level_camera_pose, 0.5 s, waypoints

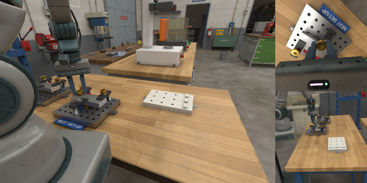R -237 224 474, 1 100 0, -95 1 -32, 27. Base. Camera 342, -1 44 90, 100 3 0
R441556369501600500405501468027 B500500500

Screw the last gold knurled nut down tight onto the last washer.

R437558369500600500409500459017
